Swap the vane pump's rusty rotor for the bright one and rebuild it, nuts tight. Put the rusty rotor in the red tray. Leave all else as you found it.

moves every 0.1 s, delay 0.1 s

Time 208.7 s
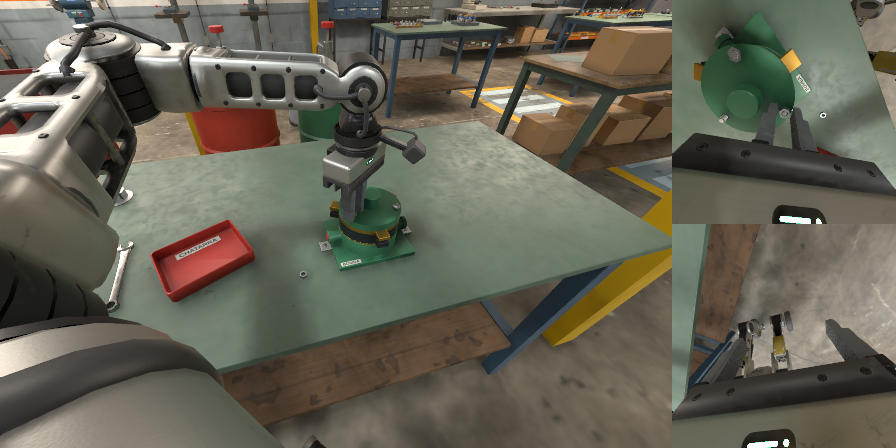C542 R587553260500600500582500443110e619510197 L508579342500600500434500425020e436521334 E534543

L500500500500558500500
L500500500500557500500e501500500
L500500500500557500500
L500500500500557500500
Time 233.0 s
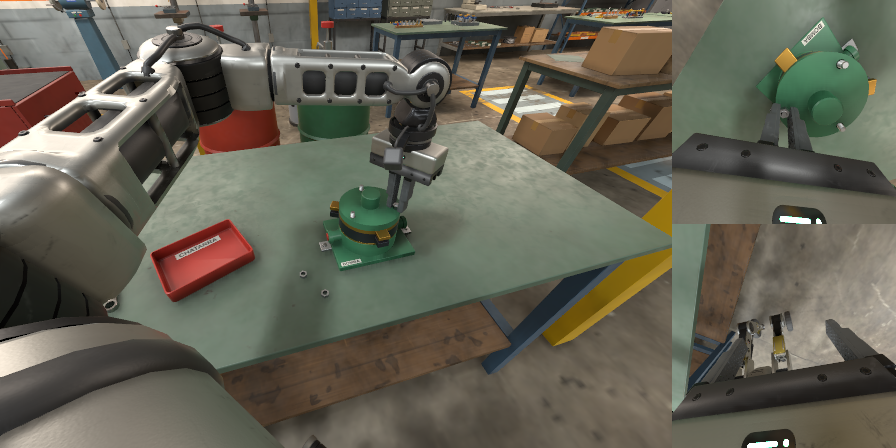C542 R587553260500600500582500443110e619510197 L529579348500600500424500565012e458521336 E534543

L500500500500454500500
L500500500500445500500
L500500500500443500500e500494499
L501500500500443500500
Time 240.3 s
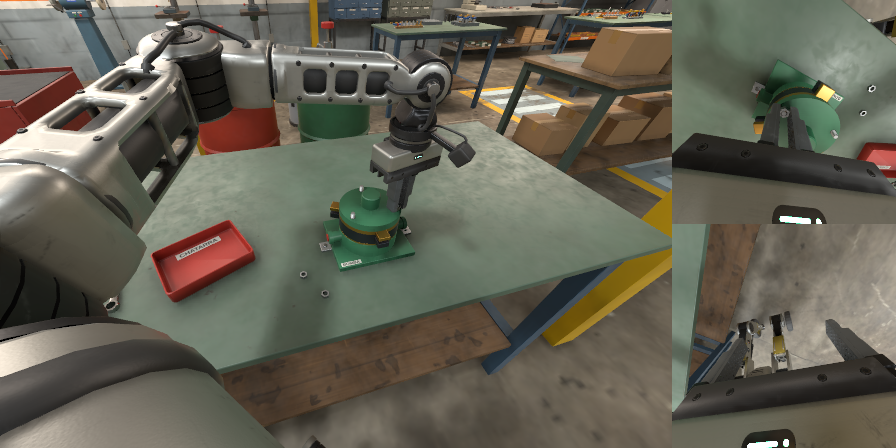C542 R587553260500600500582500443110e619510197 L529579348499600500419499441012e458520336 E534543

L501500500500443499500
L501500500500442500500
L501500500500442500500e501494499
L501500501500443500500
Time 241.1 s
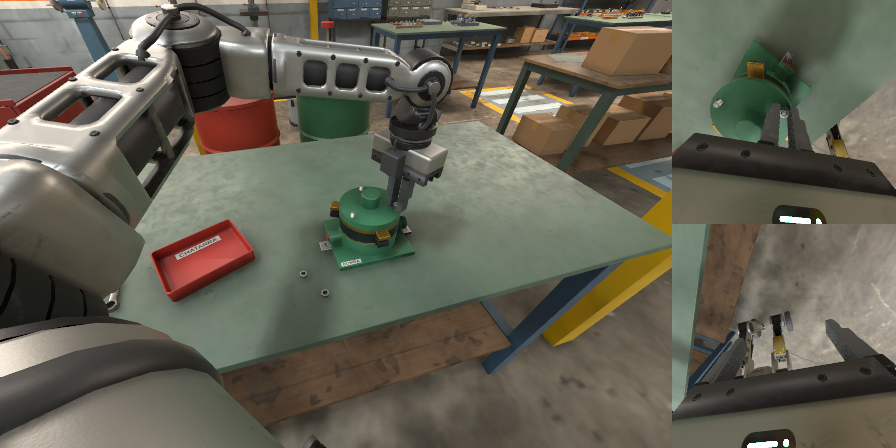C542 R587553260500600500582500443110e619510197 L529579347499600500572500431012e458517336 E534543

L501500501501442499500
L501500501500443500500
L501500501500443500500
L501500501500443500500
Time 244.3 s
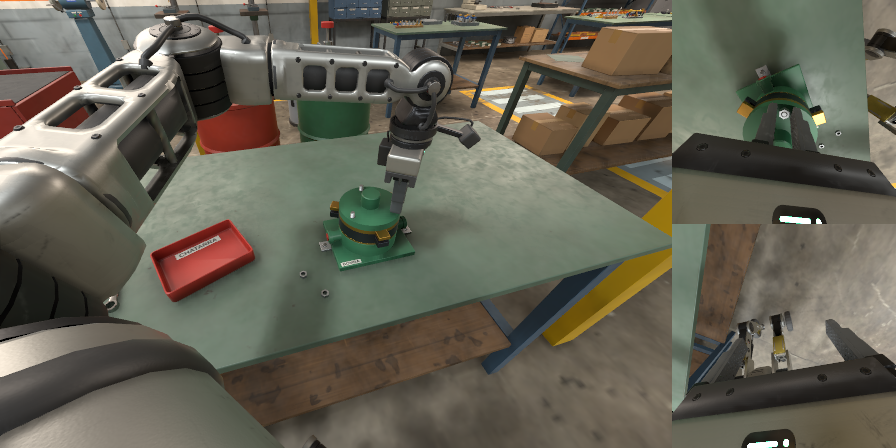C542 R587553260500600500582500443110e619510197 L529579348500600500455500410020e458520336 E534543

L500500500500557500500
L500500501500557500500
L500500500500557500500
L500500500500557501500
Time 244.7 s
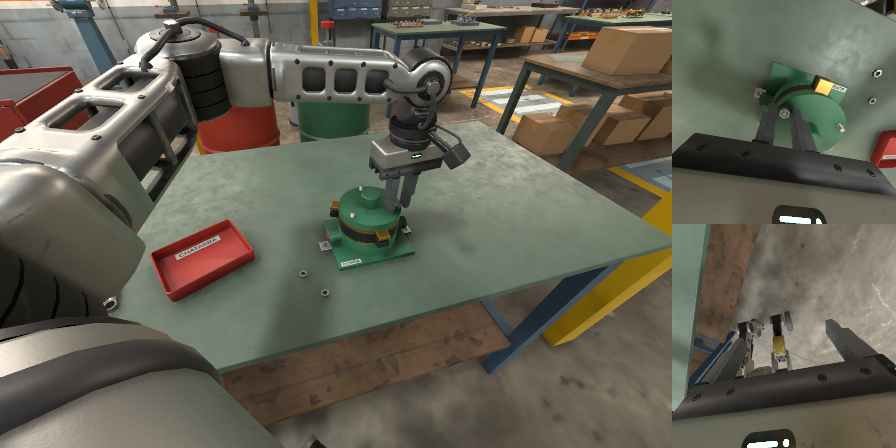C542 R587552260500600500582500443110e619510197 L529579348500600500403500476020e458520336 E534543

L500500500500558501500e501500500
L500500500500554500500
L500500500500533500500
L500500500500511500500
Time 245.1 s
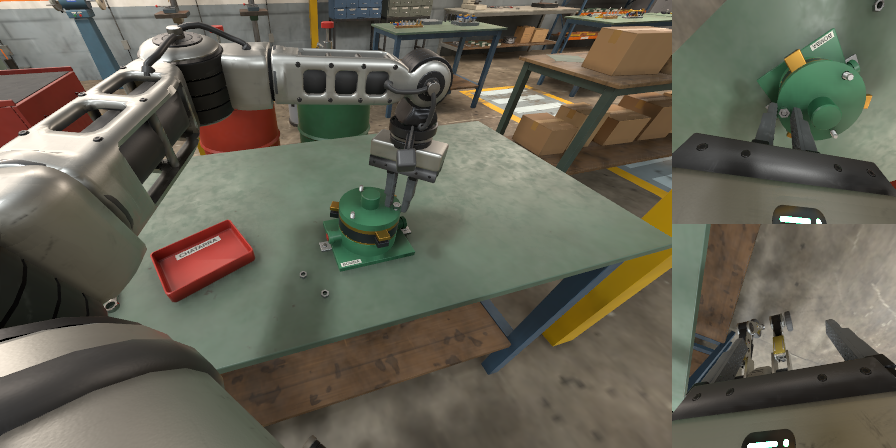C542 R587553260500600500582500443110e619510197 L529579348500600500418500557020e458522336 E534543

hold
hold
L500501500500500500480
hold
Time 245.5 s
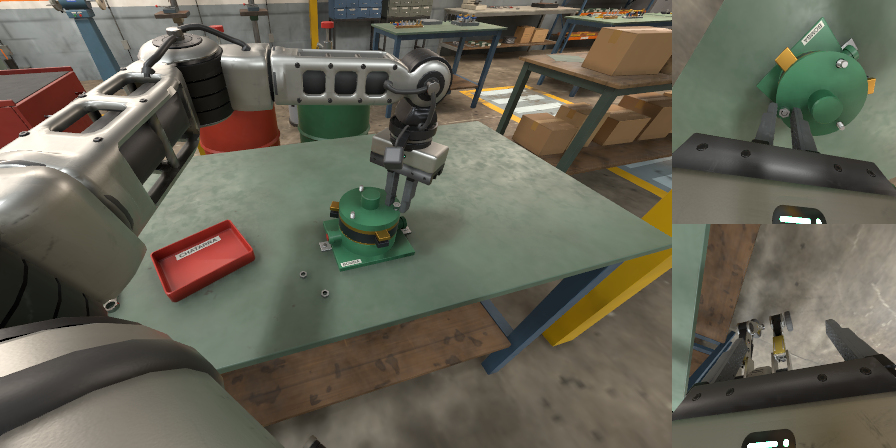C542 R587553260500600500582500443110e619510197 L529579348500600500424500565020e458522336 E534543

L500500500
hold
L500500500500496500500
L500500500500477500500
L500500500500456500500
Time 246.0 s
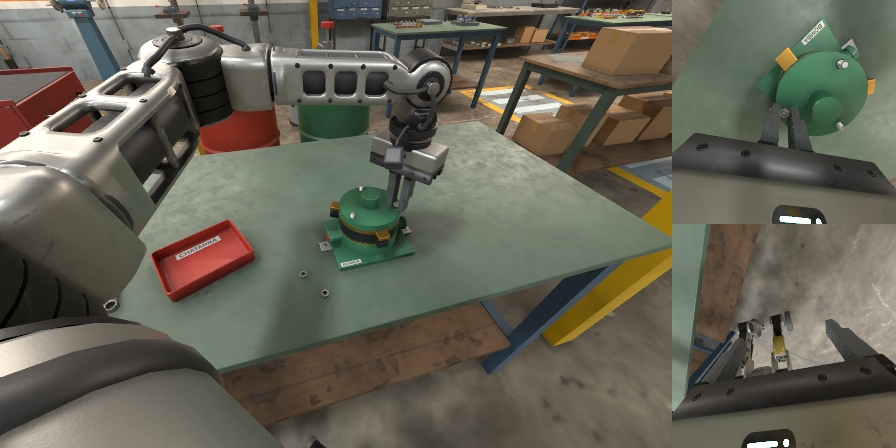C542 R587553260500600500582500443110e619510197 L529579348500600500423500564012e458522336 E534543

L500500500500447500500
L500500500500446500500e499494499
L500500500500446500500
L501500500500446500500
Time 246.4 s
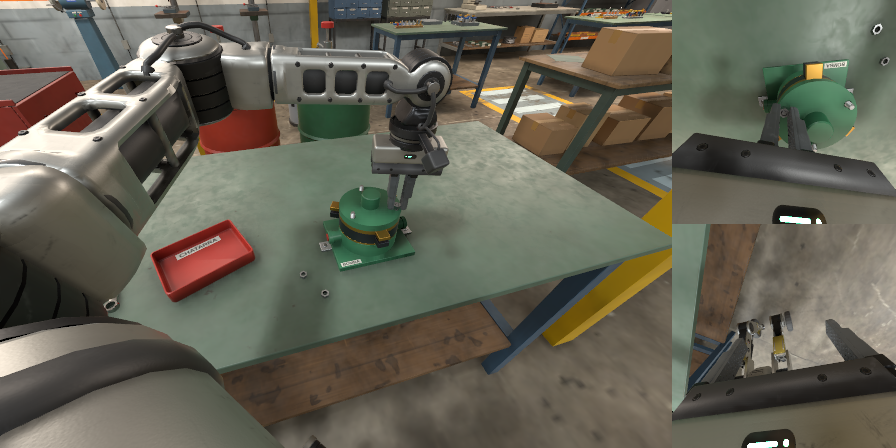C542 R587553260500600500582500443110e619510197 L529579348500600500400500495012e458520336 E534543

L501500500500446500500
L501500500500446499500
L501500500500446499500
L501500500500445500500e501494499
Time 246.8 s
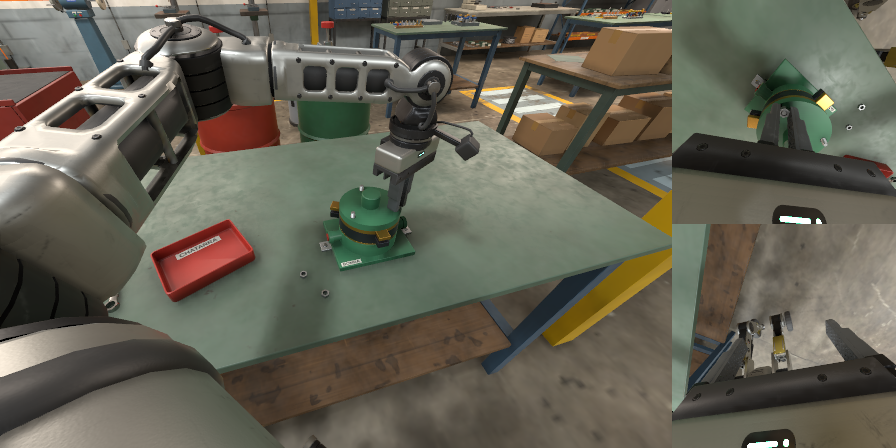C542 R587553260500600500582500443110e619510197 L529579348499600500436500423012e458520336 E534543

L501500500500445500500
L502500500501446500500
L502500501501446500500
L502500501500446499500
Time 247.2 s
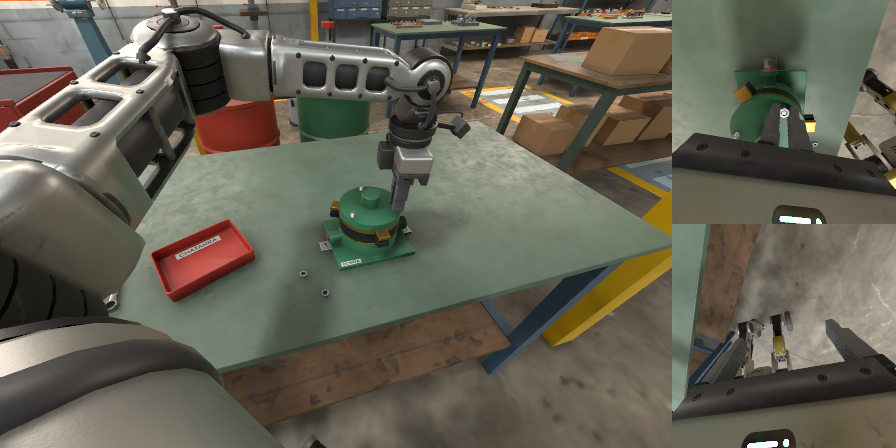C542 R587552260500600500582500443110e619510197 L529579347499600500513500401012e458518336 E534543

L502500501501445499500
L501500501501445499500e500494499
L501500501501446499500
L501500501500446500500
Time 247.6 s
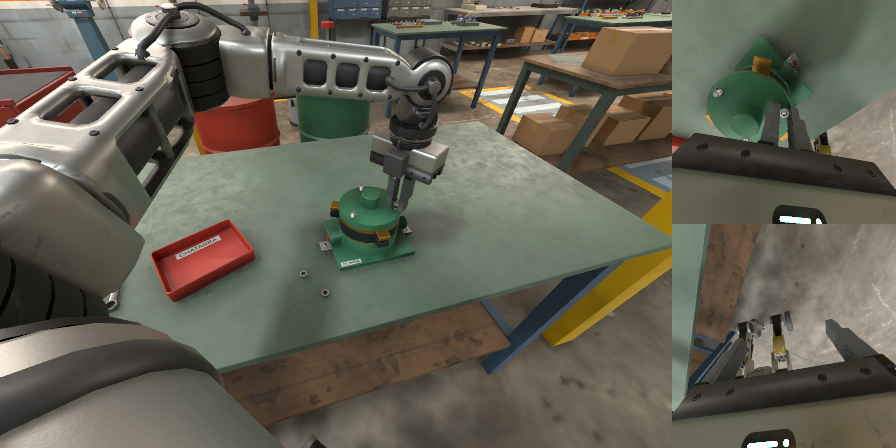C542 R587552260500600500582500443110e619510197 L529579347500600500582500443012e458516335 E534543

L501500502500445500500
L501500502501445500500
L501500502501446500500
L500500502501450500500e502494499
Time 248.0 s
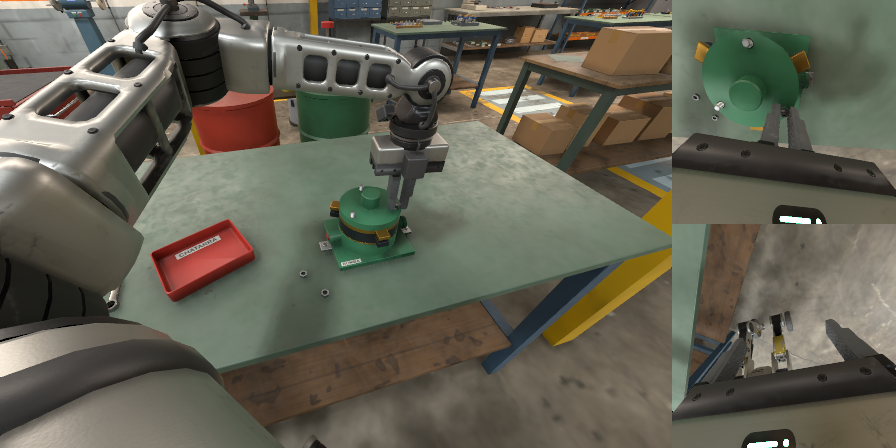C542 R587552260500600500582500443110e619510197 L529578347500600499598501522012e459515335 E534543

L500498501500468500500
L500497501
L500497501
hold
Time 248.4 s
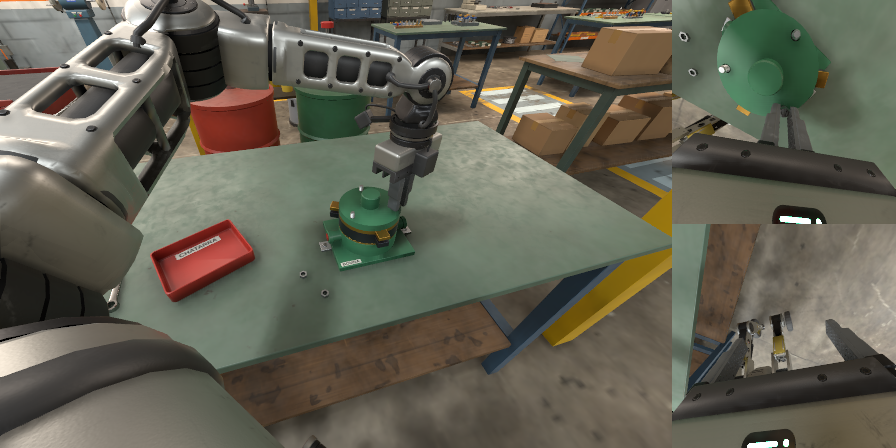C542 R587553260500600500582500443110e619510197 L529578347500600499576501565012e459513335 E534543

hold
hold
L500493501
L500485500
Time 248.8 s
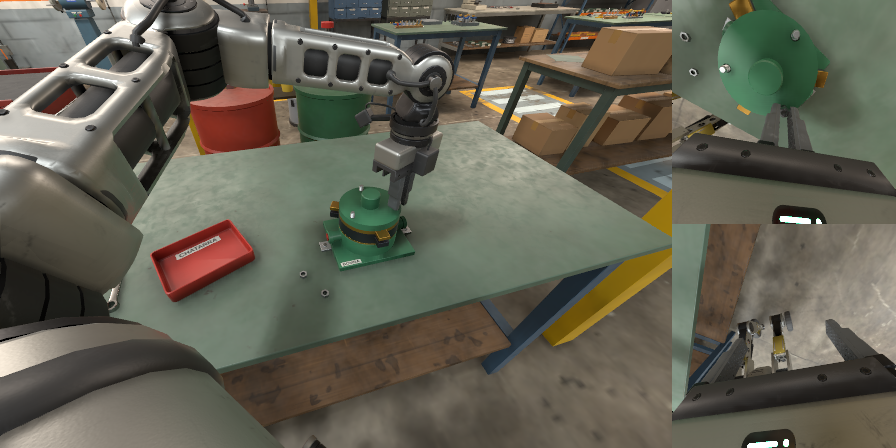C542 R587553260500600500582500443110e619510197 L529577347500600499576501565012e459513335 E534543

L502483496500502500500
L504487491500504500500
L508497482500508500500
L511507473500512500500
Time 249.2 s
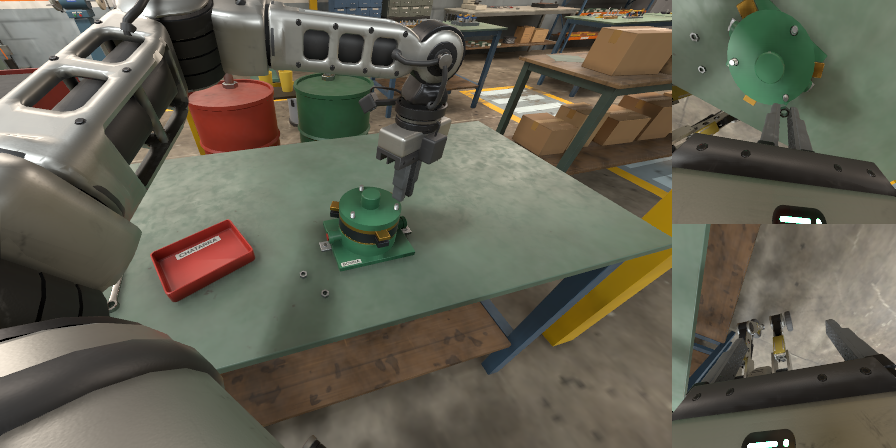C542 R587553260500600500582500443110e619510197 L530571345500600500579500561012e459510334 E534543

L514517467500515500500
L515524465500516500500
L514531467500515500500
L512537471500514500500e519513500
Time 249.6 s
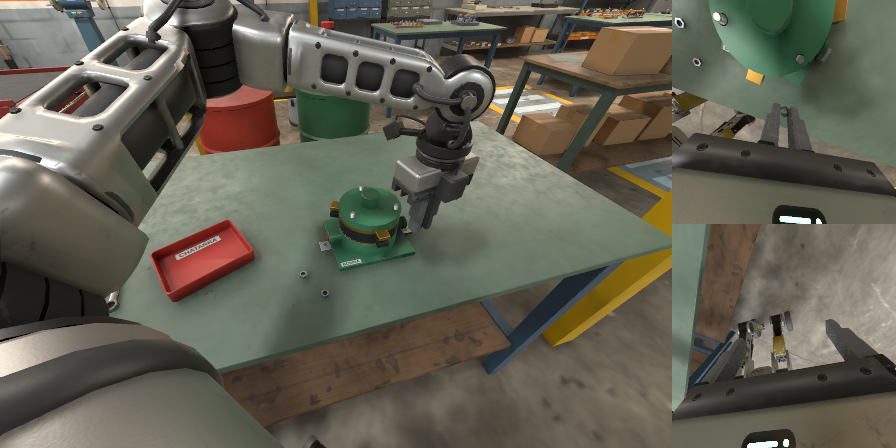C542 R587553260500600500582500443110e619510197 L536579330500600500591500542012e464512334 E534543

L511540474499512500500e520514499
L510539477499510500500
L506533485500507499500
L503526493
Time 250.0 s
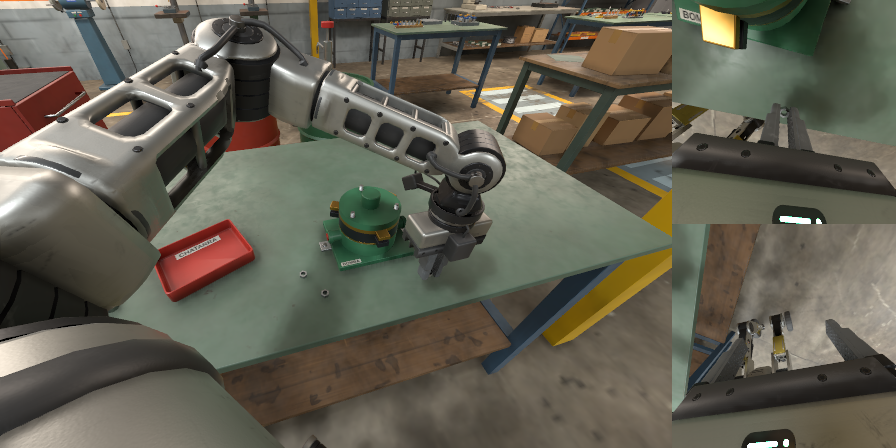C542 R587553260500600500582500443110e619510197 L541596319499600500597501526012e473519334 E534543

L501519498500501500500
L500512500
L500505500
L500501500
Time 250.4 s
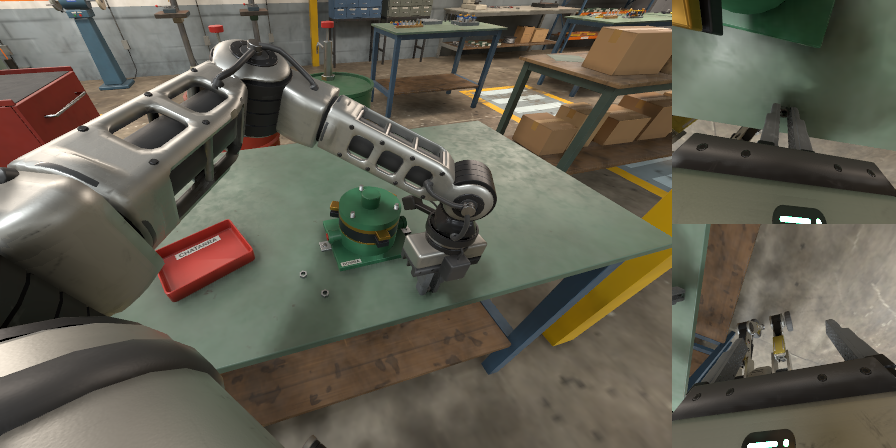C542 R587553260500600500582500443110e619510197 L541604318500600500597501524012e476523334 E534543

hold
hold
L500501500500500500510
hold
hold
